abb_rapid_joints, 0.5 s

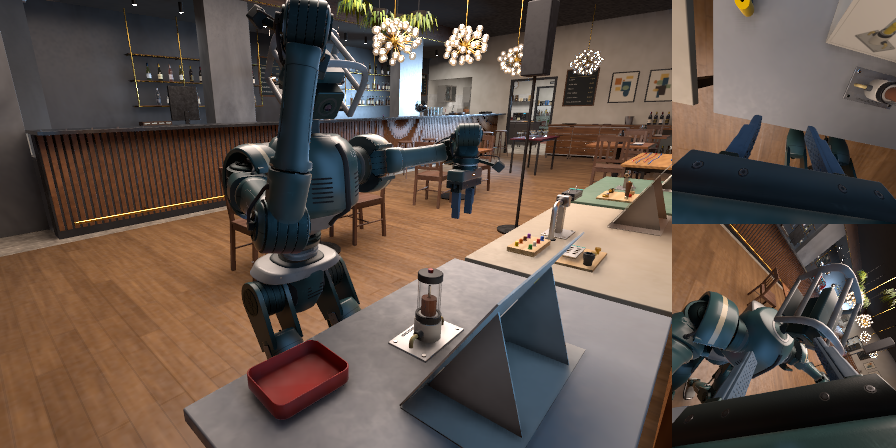R joints 82 23 -6 96 -16 104 102, 217 -196 576, -78 57 -27, 2 45 89, 80. L joints 98 69 -79 127 -77 103 -121, 343 270 239, 0 0 -100, -1 -100 0, 60. Torso joints 402. Base. Camera 812 -697 512, -68 68 -29, 71 70 -2
T_ROB_R: MoveAbsJ [81.9,23.4,-6.2,96.3,-16.4,104.3,102.4], vmax, fine, tool0;
T_ROB_R: g_MoveTo 80.0;
T_ROB_L: MoveAbsJ [97.7,68.9,-79.4,126.6,-76.8,102.5,-121.2], vmax, fine, tool0;
T_ROB_L: g_MoveTo 60.4;
Set_torso [401.5];
Set_base [0.0,0.0,0.0];

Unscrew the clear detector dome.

T_ROB_R: MoveAbsJ [80.2,24.2,-26.8,95.9,-35.3,104.4,112.1], vmax, fine, tool0;
T_ROB_L: MoveAbsJ [97.8,68.9,-79.4,126.6,-76.8,102.6,-121.1], vmax, fine, tool0;
Set_base [-0.1,0.1,0.0];
